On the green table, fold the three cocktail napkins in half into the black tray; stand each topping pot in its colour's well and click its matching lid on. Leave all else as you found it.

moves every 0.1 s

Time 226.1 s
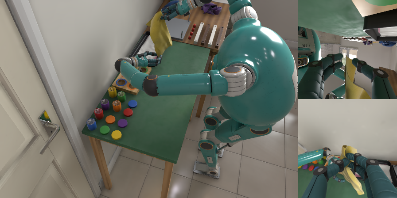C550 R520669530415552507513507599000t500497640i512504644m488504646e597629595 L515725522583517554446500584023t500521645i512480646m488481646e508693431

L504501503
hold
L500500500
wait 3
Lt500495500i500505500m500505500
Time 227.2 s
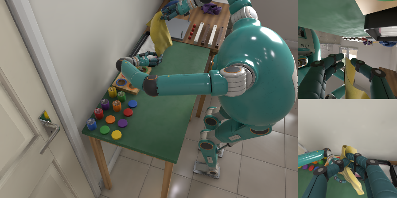C550 R520669530415552507513507599000t500497640i512504644m488504646e597629595 L516725522583517554446500584014t500516645i512485647m488485647e508693431

Lt500495500i500505500m500505500
Lt500495500i500505500m500505500
Lt500495500i500505500m500505500
Lt500495500i500505500m500505500
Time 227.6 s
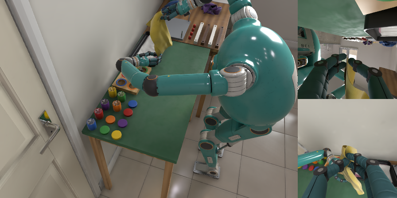C550 R520669530415552507513507599000t500497640i512504644m488504646e597629595 L516725522583517554446500584002t500510645i512491647m488491647e508693431

Lt500496500i500505500m500505500
Lt500491496i500507497m500508497
Lt500479488i500517491m500518491
Lt500468479i500525486m500526485
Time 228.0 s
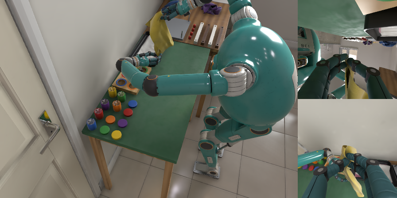C550 R520669530415552507513507599000t500497640i512504644m488504646e597629595 L516725522583517554446500584000t500506645i512495646m488494647e508693431

Lt500469479i500525486m500526485
Li500522487
Lt500473481
hold
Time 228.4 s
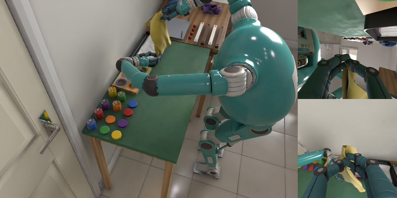C550 R520669530415552507513507599000t500497640i512504644m488504646e597629595 L516725522583517554446500584000t500504644i512498645m488495646e508693431

hold
hold
hold
hold
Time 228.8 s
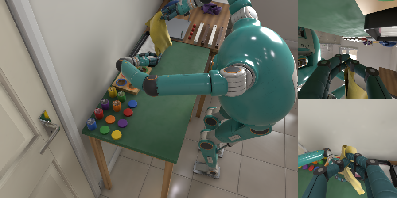C550 R520669530415552507513507599000t500497640i512504644m488504646e597629595 L516725522583517554446500584000t500504644i512498645m488495646e508693431

hold
hold
hold
hold
R501501502499502499500 L499498495499499503500
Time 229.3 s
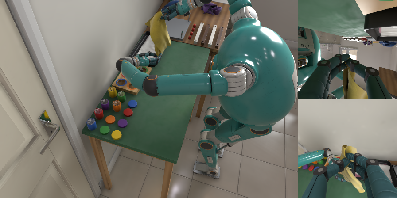C550 R520669530415552507513507599000t500497640i512504644m488504646e597629595 L516725522583517554446500584000t500504644i512498645m488495646e508693431

R501502503497504499500 L497495489498497505500
R501502503495506499500 L496493485497496506500e496481476
R502503504495507499500 L496492484497495506500e497479475
R502504505495507499500 L496491484497495507500
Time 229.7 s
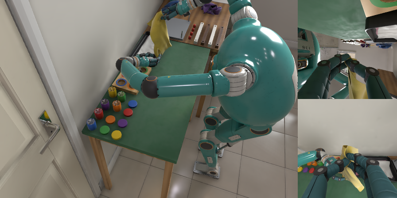C550 R520670532417554510521513597000t500497640i512504644m488504646e597629595 L515722517578526558441498581000t500504644i512498645m488495647e506686422

R502505505494507498500 L496491483496495508500
R502505505493508498500 L496490481496494508500
R503504505493509498500 L496488481496493508500
R503505506493509498500 L496487482496493509500
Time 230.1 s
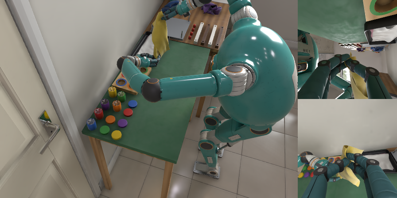C550 R521672534420558515533522592000t500497640i512504644m488504646e596629595 L513718509568538563434495575000t500503644i512498645m488495647e507676409

R503506506493510498500 L496487483495493510500
R503507506492511498500 L497486484495493510500
R503507505492510498500 L498485487495492510500
R503506506492510498500 L500485490495492511500i500521488
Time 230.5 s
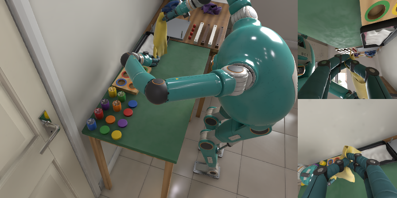C550 R523675537424562519547532583000t500497640i512505644m488504646e595630594 L511713502553552567426490567000t500503644i512498645m488495647e511665397

R503507506491511498500e500499499 L501484493494492511500
R504508506491512497500 L502483496494491512500
R504508506491512497500 L503482498494491512500
R505509506490512498500 L504481499494491512500e514466495
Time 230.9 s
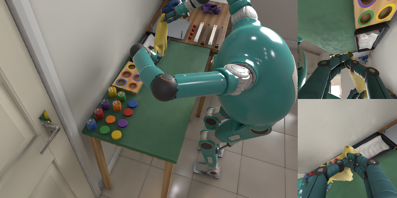C550 R525679540430567523561540568000t500497640i512505644m488503646e595630594 L512706500534566568420481558000t500503643i512498645m488495647e516653391

R505510507490512498500 L505480500494491512500
R506510507491512497500 L505478500494491512500
R506509506491512497500t500521487 L505478500493491512500
R506510505490512498500 L505479499493491512500
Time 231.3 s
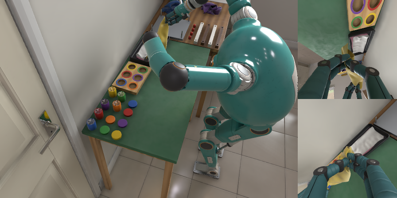C550 R527683543437573525573547549000t500497640i512505644m488503646e595632596 L513697500511576564417471548000t500503643i512498645m488495647e523638391

R506510504491511498500 L505479500494491512500
R506510503491511497500 L504480500494490512500e513477505
R505510502490512497500i500481489 L504480500494490512500e510482506
R505510501491511497500 L504481500494491512500e508484508
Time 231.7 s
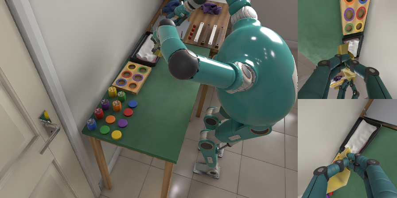C550 R530688544443579524582550528000t500497641i512506645m488503646e595633597 L515688499488581557417460539000t500503643i512498645m488495647e529628393

R504510500491511498500 L504482501494491512500e506485511
R504510499491511498500 L504482502494491511500e504486514
R504510498492510498500 L505483504495491511500e503487518
R503509499492510498500 L505484506495492511500e502488521
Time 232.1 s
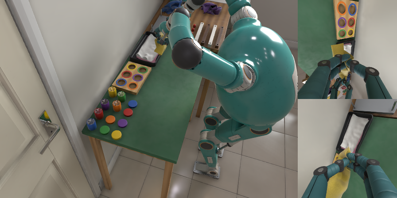C550 R532692544449583522586550508000t500497641i512506645m488503646e594635597 L516680500466581547421448532000t500502643i512498644m488495647e531621398

R504509499492510498500 L505484508495492510500e502488524
R504508499492509498500 L505485509495492510500e501489526
R503508499493509498500 L505486509496493509500e501491527
R503508499493509498500 L506487509496493508500e500493527
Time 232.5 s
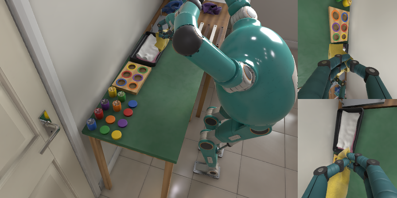C550 R534696543455587519587547490000t500497641i512506645m488503645e594636598 L518673503449578537426439527000t500502643i512499644m488495647e532617409

R503507499494508498500 L505489509496494508500e500494527
R503507500494507498500 L504490509496494508500e502494526
R502506500494506499500 L504491508497495507500e504494524
R502506499495506499500 L504492507497495506500e504495521
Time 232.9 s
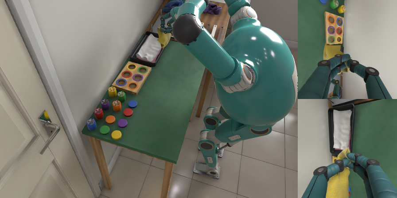C550 R535700543459590515587544476000t500497641i512506645m488503646e594638599 L520669506438573528431432524000t500502643i512499644m488495647e532614420

R502504499496505499500 L503492506497496505500e503496518
R501503500 L502496503e502498511
L501499501500499501500e501499503
Le500500501
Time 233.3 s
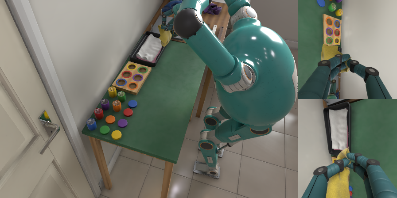C550 R535701543460591514586542470000t500497641i512506645m488503645e594638599 L521667508433571523433429523000t500502643i512499644m488495647e533613426

hold
hold
hold
hold
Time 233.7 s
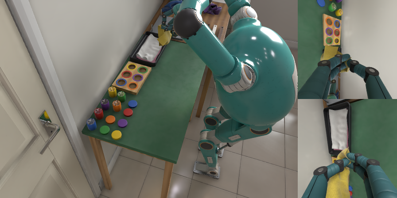C550 R535701543460591514586542470000t500497641i512506645m488503645e594638599 L521667508433571523433429523000t500502643i512499644m488495647e533613426

hold
hold
hold
hold
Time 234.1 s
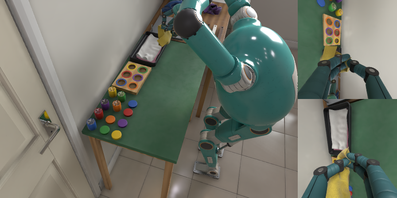C550 R535701543460591514586542471000t500497641i512506645m488503645e594638599 L521667508433571523433429523000t500502643i512499644m488495647e533613426

hold
hold
hold
hold
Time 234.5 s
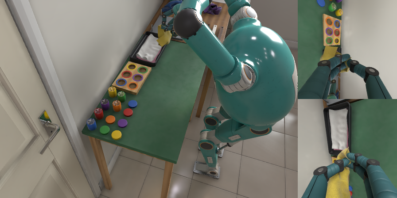C550 R535701543460591514586542471000t500497641i512506645m488503645e594638599 L521667508433571523433429523000t500502643i512499644m488495647e533613426

hold
hold
hold
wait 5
Rt500514492i500488493m500485491
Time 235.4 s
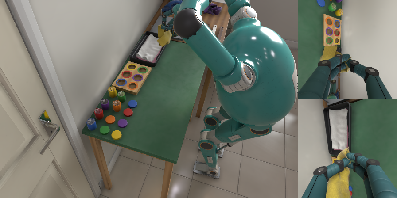C550 R535701543460591514586542471000t500497641i512506645m488503645e594638599 L521667508433571523433429523000t500502643i512499644m488495647e533613426

Rt500494501i500505500m500505499
Rt500476505i500520502m500523501
Rt500472505i500523502m500527501
Rt500477503m500522501
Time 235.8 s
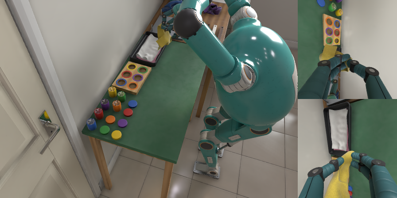C550 R535701543460591514586542470026t500478645i512521646m488520646e594638599 L521667508433571523433429523000t500502643i512499644m488495647e533613426

Rt500490500i500509500m500510500
Rt500498500i500503500
hold
hold
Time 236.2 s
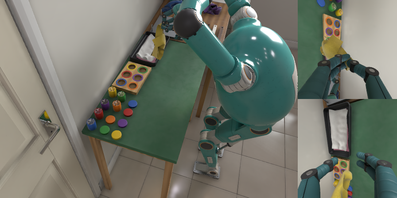C550 R535701543460591514586542470044t500469645i512530647m488530646e594638599 L521667508433571523433429523000t500502643i512499644m488495647e533613426

hold
hold
hold
Re498506502
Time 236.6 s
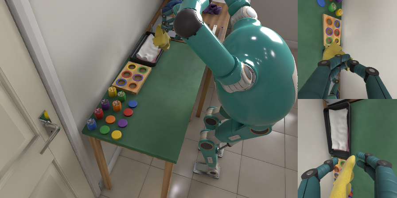C550 R535701543460591514586542470044t500469645i512530647m488530646e594638599 L521667508433571523433429523000t500502643i512499644m488495647e533613426

Re494515504
R500500500e492520506
Re491521505
Re491522505
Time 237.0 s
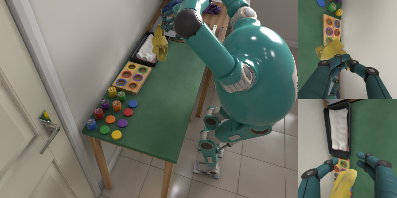C550 R535701543460591514586542470044t500469645i512530647m488530646e591646601 L521667508433570523433429523000t500502643i512499644m488495647e533613425

Re490524504 L500500500
Re490524503
Re490524502
Re488526500
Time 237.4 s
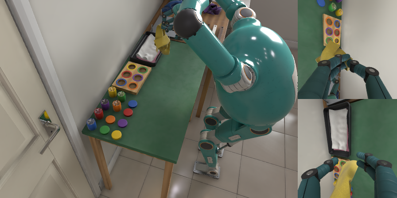C550 R535701543460591514586542470044t500469645i512530647m488530646e587656603 L521667508433571523433429523000t500502643i512499644m488495647e533613426

R500500499e488528500 Le500500499
Re487529498
Re487530497
Re487530495
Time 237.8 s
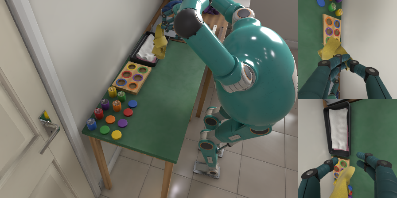C550 R535701542460591514586542470044t500469645i512530647m488530646e582669602 L521666508433570524433429523000t500502643i512499644m488495647e534613425

Re487531494
R501500502498500501500e496524498
R503502505495500501500e512511509
R505502509492500501500e525503516
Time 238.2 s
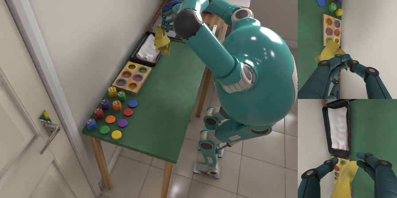C550 R536701543460591510586541469044t500469645i512530647m488530646e581678602 L521667508433571523433429523000t500502643i512499644m488495647e533613425

R506503511489500502500
R507505511487500502500
R507505510486499502500
R506506508484499502500
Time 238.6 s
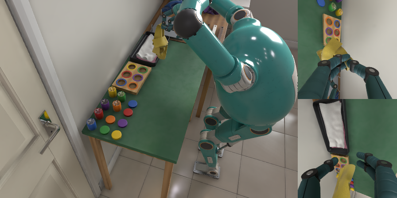C550 R539703548457590493585537462044t500469645i512530647m488530646e598682611 L521667508433571524433429523000t500502643i512499644m488495647e533613425

R506507506483500503500
R505508504483500503500
R504509501482499503500
R503510500481499503500
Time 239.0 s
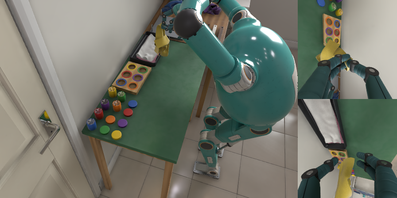C550 R541706549453583470584530454044t500469645i512530647m488530646e617687615 L521667508433571524433429523000t500502643i512499644m488495647e533613425

R504512500481500503500
R504513499482500502500
R503514498482500502500
R502515498482500503500
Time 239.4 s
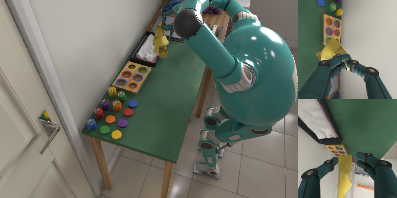C550 R542711547451570448583519447044t500469645i512530647m488530646e631699614 L521667508433571524433429523000t500502643i512499644m488495647e533613425

R502515497482500503500
R502515496483500503500
R501515495484500503500
R501514494486500502500
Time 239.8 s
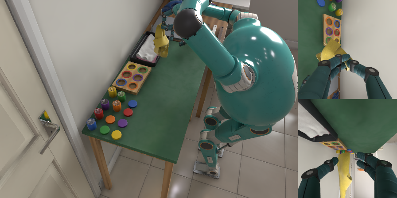C550 R543718545448551432582509444044t500469645i512530647m488530646e639716607 L521667508433571524433429523000t500502643i512499644m488495647e533613425

R501514493487499502500
R500513493488499502500
R499511494490500501500
R500507495493500501500
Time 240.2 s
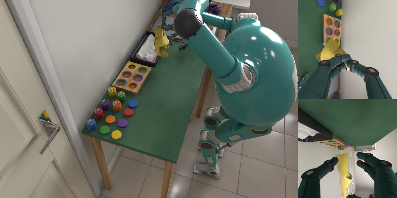C550 R543723542447537423583501444044t500469645i512530647m488530646e643727600 L521667508433571523433429523000t500502643i512499644m488495647e533613425

R500503497
hold
hold
hold
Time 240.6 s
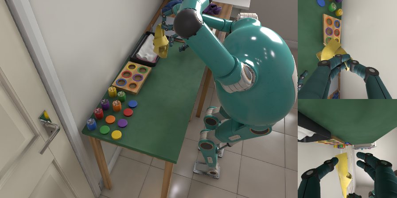C550 R543724542447534422583500444044t500469645i512530647m488530646e644729598 L521667508433571523433429523000t500502643i512499644m488495647e533613425

hold
hold
hold
hold
